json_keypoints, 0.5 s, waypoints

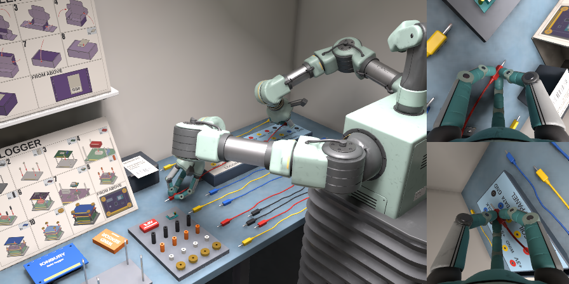R 581 -217 103, 19 -64 -74, -21 71 -67, 7, tips 0 -10 144, 12 4 144, -11 4 143. L 574 302 19, 13 52 -85, 20 82 53, 8, tips 0 10 145, 13 -5 146, -12 -4 146. Base. Camera -471 1012 910, 67 -56 -49, -64 -77 0
{"right": {"points": [559.1, -139.4, 192.0, 584.3, -226.3, 112.0, 578.6, -207.1, 93.9], "thumb": [0.0, -10.0, 143.7], "index": [11.5, 4.1, 143.7], "middle": [-11.4, 4.4, 143.3]}, "left": {"points": [557.9, 240.3, 120.6, 576.7, 313.8, 26.6, 571.1, 290.4, 11.5], "thumb": [0.0, 10.5, 145.3], "index": [12.7, -5.2, 145.8], "middle": [-11.6, -4.4, 145.8]}, "base": [0.0, 0.0, 0.000]}

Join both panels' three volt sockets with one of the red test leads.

{"right": {"points": [558.6, -139.6, 192.4, 583.2, -224.2, 110.3, 578.9, -209.7, 96.5], "thumb": [0.0, -9.5, 143.6], "index": [-4.3, 3.7, 135.7], "middle": [2.6, 1.4, 135.6]}, "left": {"points": [556.2, 237.5, 172.5, 574.1, 307.4, 76.1, 570.2, 290.9, 65.5], "thumb": [0.0, 5.0, 142.5], "index": [-0.3, -0.8, 140.0], "middle": [0.0, -0.2, 139.9]}, "base": [0.0, -0.1, 0.000]}
